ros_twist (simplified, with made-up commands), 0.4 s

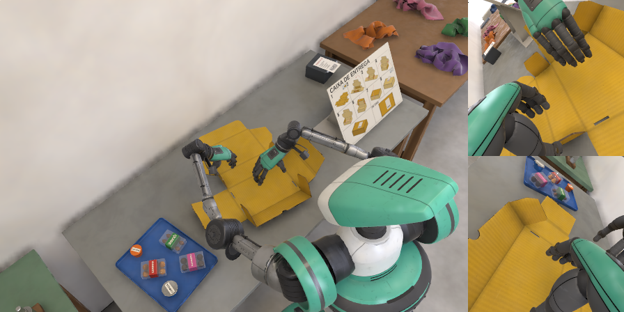R 520 20 93, -1 -1 -100, 0 100 -1, 96, tips 15 -10 124, 21 104 125, 4 103 125, -12 104 122, -28 102 104. L 634 170 110, 6 0 -100, -7 100 0, 53, tips 15 -13 125, 21 -81 125, 4 -81 125, -12 -81 122, -27 -79 110. Base. Camera -263 486 1378, 58 -23 -78, -46 -89 -7

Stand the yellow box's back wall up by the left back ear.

right_twist: {linear: {x: -0.018, y: 0.040, z: -0.132}, angular: {x: -0.03, y: 0.00, z: 0.00}}
right_gripper: {position: 0.096}
right_thumb: {thumb_x: 0.000, thumb_y: 0.000, thumb_z: 0.000}
right_index: {index_x: 0.000, index_y: 0.000, index_z: 0.000}
right_middle: {middle_x: 0.000, middle_y: 0.000, middle_z: 0.000}
right_ring: {ring_x: 0.000, ring_y: 0.000, ring_z: 0.000}
right_little: {little_x: -0.001, little_y: 0.003, little_z: -0.001}
left_twist: {linear: {x: 0.038, y: 0.022, z: -0.042}, angular: {x: 0.00, y: -0.04, z: 0.03}}
left_gripper: {position: 0.040}
left_thumb: {thumb_x: 0.000, thumb_y: -0.011, thumb_z: 0.000}
left_index: {index_x: 0.000, index_y: 0.016, index_z: 0.000}
left_middle: {middle_x: 0.000, middle_y: 0.014, middle_z: 0.000}
left_ring: {ring_x: 0.000, ring_y: 0.014, ring_z: 0.000}
left_little: {little_x: -0.001, little_y: 0.017, little_z: 0.000}
cmd_vel: {linear: {x: 0.000, y: 0.000}, angular: {z: 0.000}}
